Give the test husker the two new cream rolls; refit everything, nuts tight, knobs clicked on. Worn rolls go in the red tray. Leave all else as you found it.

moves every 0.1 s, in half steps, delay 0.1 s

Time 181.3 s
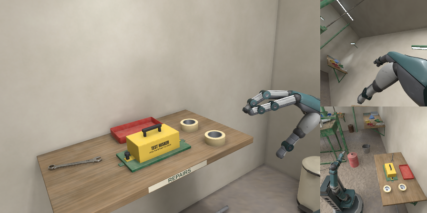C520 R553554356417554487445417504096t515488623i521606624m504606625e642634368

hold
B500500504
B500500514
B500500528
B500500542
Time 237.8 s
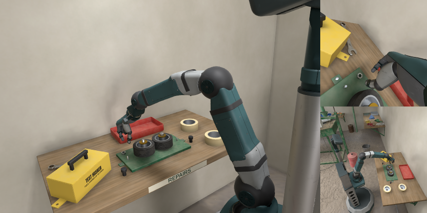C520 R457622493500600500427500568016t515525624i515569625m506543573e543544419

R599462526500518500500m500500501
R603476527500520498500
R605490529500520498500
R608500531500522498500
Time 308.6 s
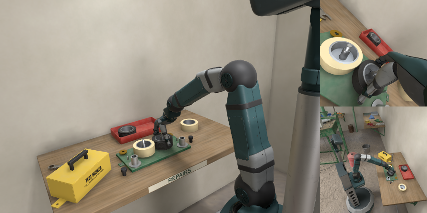C520 R497632504501600499448501585096t515488622i521605624m504602625e556540414

Rm500490501
Rt500525503i500484503
R500500500i500483504
R500496502m501489500
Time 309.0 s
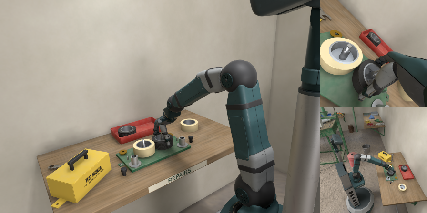C520 R497631504500600500448500585096t516492624i521605624m504603626e556540414

R500490500
R500486500
R500480500
R500476500
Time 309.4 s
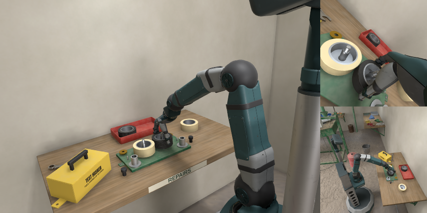C520 R497630504501600500448501585096t515493624i522605624m504602626e557540413

R500472500
R500468500
R500466500
R500466500
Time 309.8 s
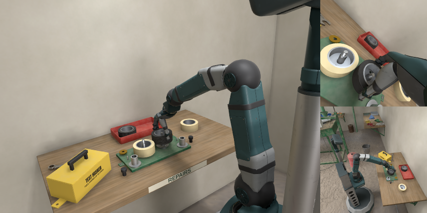C520 R497624504501600500448501585096t515493624i522605624m504602626e558539411

R500462500
R500456500
R500452500
R500468500
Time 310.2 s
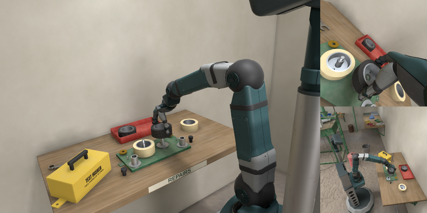C520 R497616504500600500448501585096t515493624i522605624m504602626e559539409

hold
hold
hold
hold
R494492517500502500500
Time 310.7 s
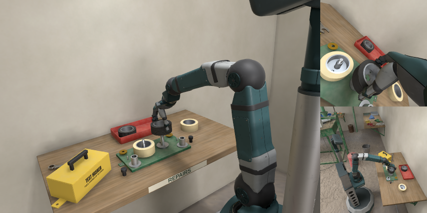C520 R497613504501600500448501585096t515493624i522605624m504602626e560539408

R485488539
R477490566500502500500t501523503i498485503m500489501
R470494585502504500500
R466498600502504502500
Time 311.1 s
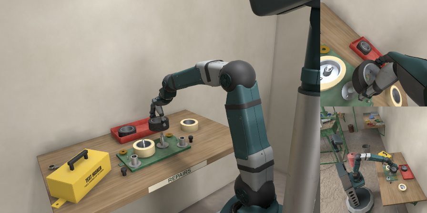C520 R494612512501600499449501586096t515493624i522604624m504602626e556540415

R465504602502504502500
R463508605
R463512605502502500500
R465518602502504502500
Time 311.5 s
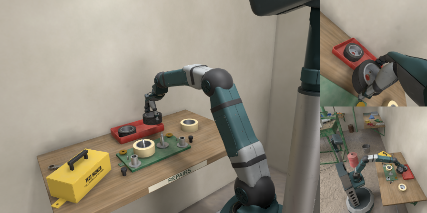C520 R485613536500600500451501587095t516493624i521604624m504602626e546549434

R466524600
R469532590
R474542573502502500500
R484548545
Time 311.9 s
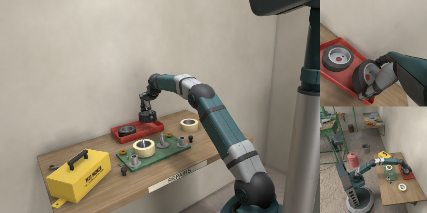C520 R477619556500600500453500588095t516493624i521604624m504602626e537565453

R493550519
R499550504t499523503
R500552500
R500538500500500500500
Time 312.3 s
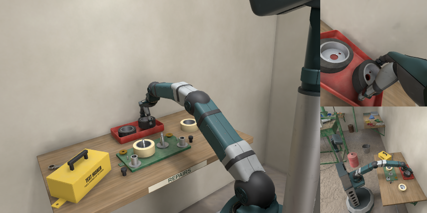C520 R476631561500600500453500588095t516493624i521604624m504602626e534573459

R500520500
R500506500
hold
hold
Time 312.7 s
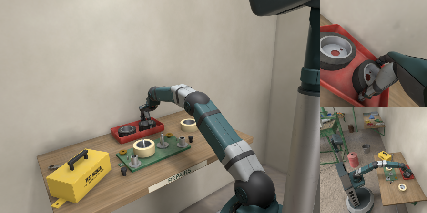C520 R476636561500600500453500588095t515492624i521604624m504602626e534574459

R500500498t500517503i500490503m501492501
Rt500506501i500497501m500497500
Rt500499500i500501500m500501500
R500496500t500497500i500502500m500503500
R500486500t500497499i500503499m500505499
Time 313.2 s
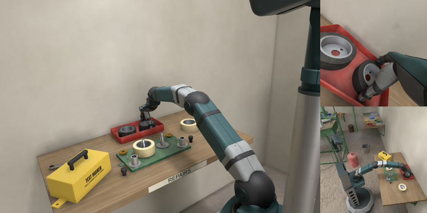C520 R476636561500600500453500588096t515490624i521606624m504603626e534574459

R502476500t500490495i500508495m500511494
R502466500t500491495i500507495m500508496
R506458499t500493496i500506496
R526460496500504500500t500498499i500501499
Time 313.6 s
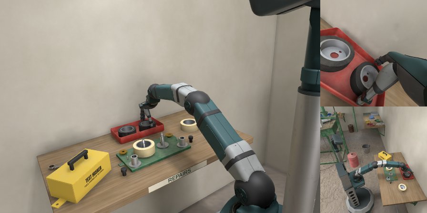C520 R476631561500600500453500588096t515482620i521612622m504612622e534573459

R550468495500508500500
R576478493500510500500
R596488492500514500500i500499500
R610498492500516500500
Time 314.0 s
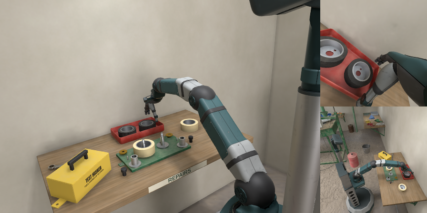C520 R486624560500600500458500591096t515480619i521613621m504613622e539566455

R614504491500516500500
R612508492498516498500
R612512492498516498500
R612514492500518500500
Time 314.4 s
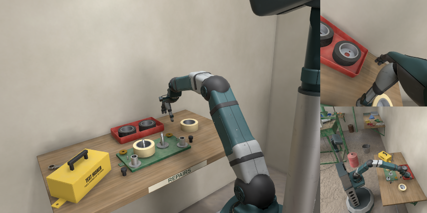C520 R509625558500600500469500595096t515480619i521612620m504613622e549557449

R606514490500518500500
R588512493500514498500
R568510496500510498500
R538504498
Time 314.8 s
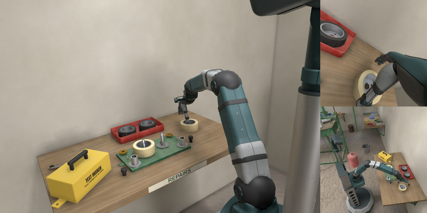C520 R529627557499600500480499598096t515480619i521612620m504613622e557553445

hold
hold
R502500502
hold
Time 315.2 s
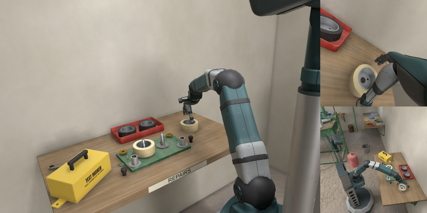C520 R535628556500600500483500599096t515480619i521612620m504613622e558552444

hold
R500514500t500506503i500496503m501495503
R502528502498502500500
R502534502i500493504m500494503
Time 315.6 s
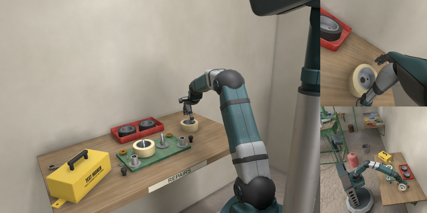C520 R535629557500600500483500599096t515482620i521612621m504612623e558553445

R502530502t500504502i500492503m500494501
R500524500m500494500
R500520500t500504502m500495500
R500512498t500504501i500502499m500494500
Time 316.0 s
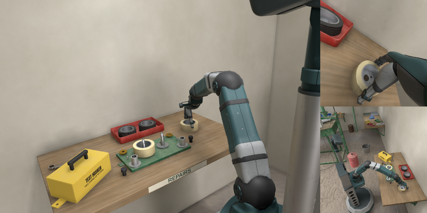C520 R536636557500600500484500599096t515487623i521605625m504604625e558554447

R500506498500500500500t500501500m500494500
R500506500t500506502i500498501m500498501
Rt500517505i500491503m500495501
Rt500528505i499485504m500492501
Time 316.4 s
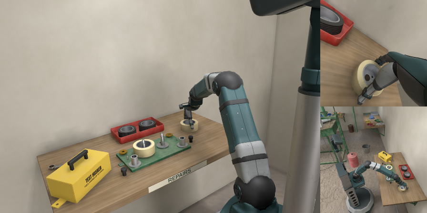C520 R536637557500600500484500599096t515487623i521606624m504601625e558554447

Rt500529504i499482504m500489500
Ri499482504m500489500
Rm500488501
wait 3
R500502500
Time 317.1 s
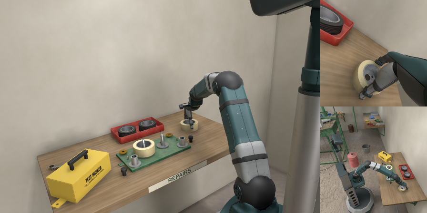C520 R536637557500600500484499599090t515495625i521602625m504599626e558554447

R500494500
R498480498
R490458487500498500500
R480438475500496500500
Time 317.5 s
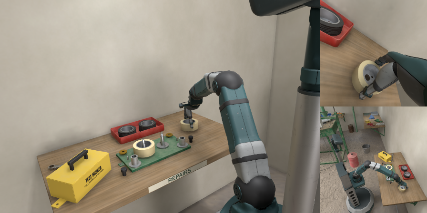C520 R535634556500600500484500599089t515495625i521601626m504598626e558554446

R465430455500492500500
R452434438500490500500
R445442425500488500500
R440448420500486500500
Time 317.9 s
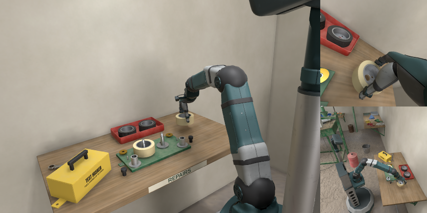C520 R528621546500600500477500597089t515496625i521601626m504598626e558548436

R437456418498484500500
R435462419498484500500
R433468417498482500500
R431472415500480500500
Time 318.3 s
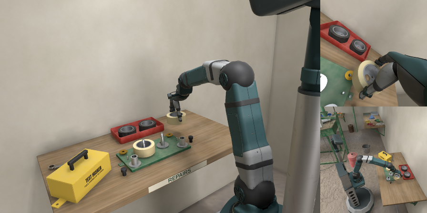C520 R515612528500600500466500594089t515496625i521601626m504598626e558542422

R431478415500480500500
R435486417498482500500
R443498430498484500500
R456508446500486500500t500522503m501490500
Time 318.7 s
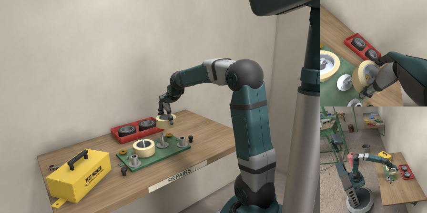C520 R502609510500600500453500588089t515496625i521601626m504598626e560539411

R471520468
R486526484498496500500
R493518495
hold
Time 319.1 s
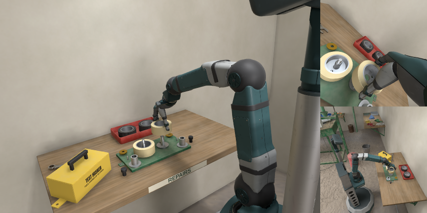C520 R498613504500600500448500586090t515495625i521601626m504598626e560539408

hold
hold
R500500500
R502504498500500502500
R502510498
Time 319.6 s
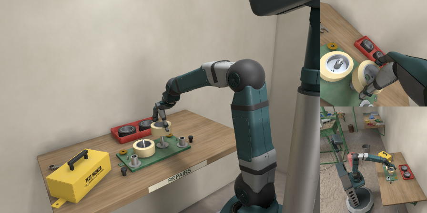C520 R497614504500600500448500586090t515495625i521601626m504598626e560539408

R502514500
R500518502500500500500
R500520500
R500518500t499522503i500487503
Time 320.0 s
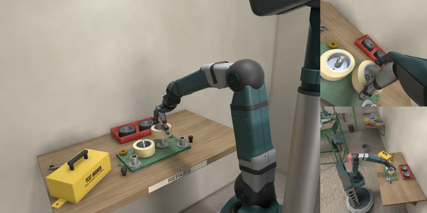C520 R497618504500600500449500586090t515495625i521601626m504598626e559539409

R500514500
R500508500
hold
hold
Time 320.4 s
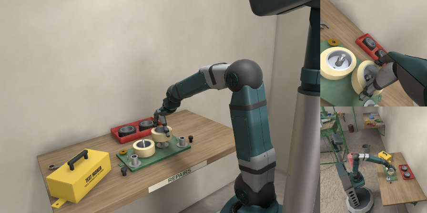C520 R497621504500600500449500586092t514493625i522602625m504598626e559539410

hold
R502508498
R502518498
R502524500t501525503m500490500
R502526500
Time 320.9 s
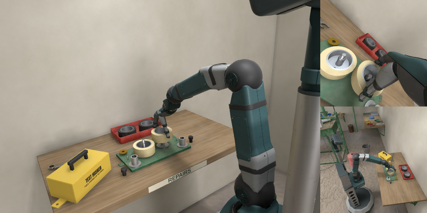C520 R497622504499600500449499586094t514492624i522603625m504599626e558539410

R502522498
R502520498
R502518500
R502514500
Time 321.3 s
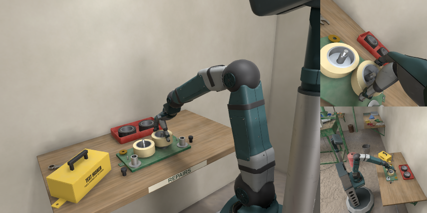C520 R497627504499600500449499586094t514492624i522603625m504600626e558539412

Rt502525503i498485503
hold
hold
hold
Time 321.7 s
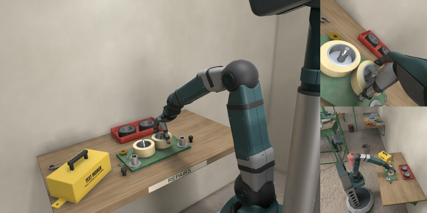C520 R497629504500600500449500586096t515491624i521604625m504599626e557540413

R502500498t501520503i499488503m501493500
R502502498t500507502i500496501m500497500
R502500498t500499500i500501500m500501500
Rt501498500i500504499m500503500
R502498500t501498500i500506498m500505500
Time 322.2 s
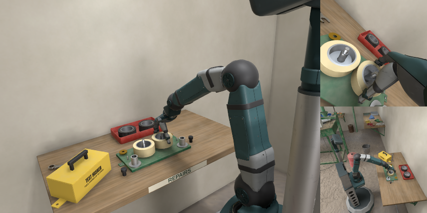C520 R497629504499600501449499586096t514488623i521604625m503600626e557540413

R502498502498500498500t501493496i500510494m500510496
R509496507487502492500t501494497i500506496m501509497
R516494514476504485500t500497498i500501499m501505498
R521494517469506484500
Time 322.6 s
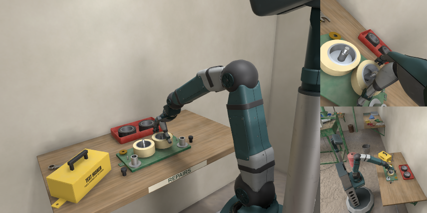C520 R498628504502600496449504586096t515482620i521613620m504610623e557540414

R521494517469506482500
R522496515469506482500
R522496513469506484500t500501500
R514498498482502490500
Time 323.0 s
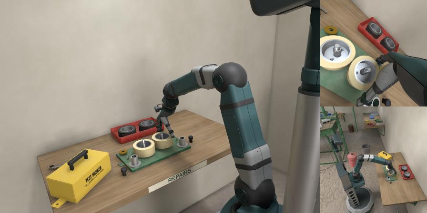C520 R503627507514595474455530584096t515482620i521611621m504611623e552543424

R504500483493498497500
R493500483
R483502492500496500500i500498501
R475504494500494500500
